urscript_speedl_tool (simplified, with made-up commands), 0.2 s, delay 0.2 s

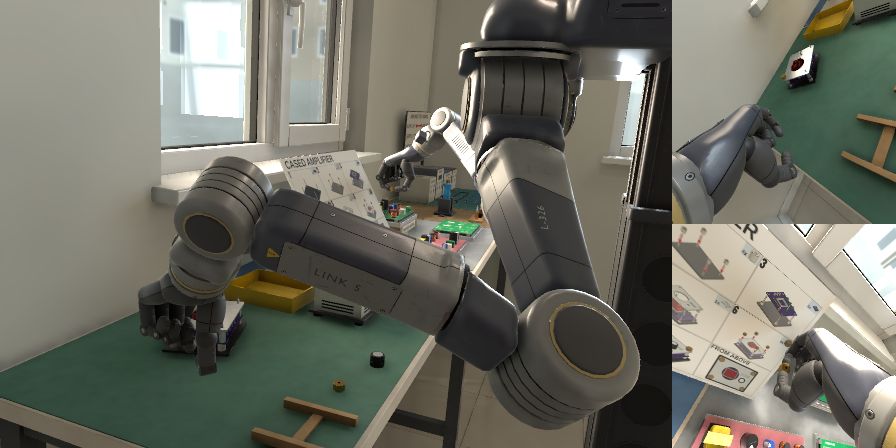R 167 225 1523, -8 100 5, -87 -10 49, 4, tips 17 33 106, 19 59 108, 6 45 62, -10 42 56, -22 42 51. L -143 289 581, -4 100 5, 52 6 -85, 14, tips 17 -27 106, 17 -68 108, 6 -44 74, -10 -40 66, -21 -39 60. Base. Camera 386, 1 21 98, 100 -5 0

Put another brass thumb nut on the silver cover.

right: speedl(in_tool([0.237, 0.002, -0.031, -0.02, 0.06, -0.32]), a=5)
right: rq_move(255)
right: set_thumb([0.000, 0.000, 0.000])
right: set_index([0.000, 0.000, 0.000])
right: set_middle([0.000, 0.000, 0.000])
right: set_ring([0.000, 0.000, 0.000])
right: set_little([0.000, 0.000, 0.000])
left: speedl(in_tool([-0.001, 0.001, 0.001, 0.00, 0.00, 0.00]), a=5)
left: rq_move(217)
left: set_thumb([0.000, 0.000, 0.000])
left: set_index([0.000, 0.000, 0.000])
left: set_middle([0.000, 0.000, 0.000])
left: set_ring([0.000, 0.000, 0.000])
left: set_little([0.000, 0.000, 0.000])
set_base([0.000, 0.000, 0.00])
